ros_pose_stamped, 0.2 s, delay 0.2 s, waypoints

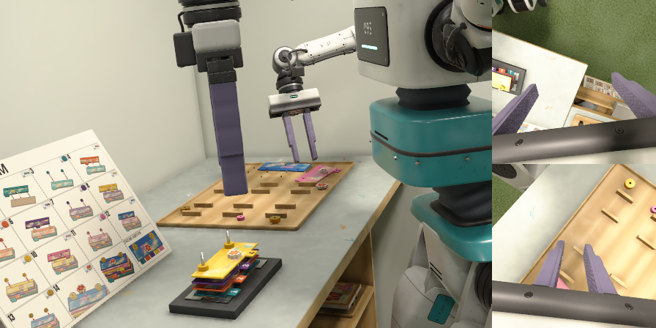R 217 -414 97, -5 44 -89, 100 4 -3, 34. L 426 397 290, 0 0 -100, 0 100 0, 128. Base. Camera 447 1102 462, -5 -97 -23, -99 8 -11
right_pose: {position: {x: 0.2167, y: -0.4144, z: 0.0968}, orientation: {x: -0.676, y: -0.700, z: -0.146, w: 0.177}}
right_gripper: {position: 0.0339}
left_pose: {position: {x: 0.4265, y: 0.3971, z: 0.2901}, orientation: {x: 0.000, y: 1.000, z: 0.000, w: 0.000}}
left_gripper: {position: 0.1280}
base: {forward: 0.0000, left: 0.0000, turn_left: 0.000}

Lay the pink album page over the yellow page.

right_pose: {position: {x: 0.1695, y: -0.5009, z: 0.0868}, orientation: {x: -0.646, y: -0.721, z: -0.156, w: 0.194}}
left_pose: {position: {x: 0.4261, y: 0.3961, z: 0.2901}, orientation: {x: 0.000, y: 1.000, z: 0.000, w: 0.000}}
base: {forward: -0.0002, left: 0.0000, turn_left: 0.000}
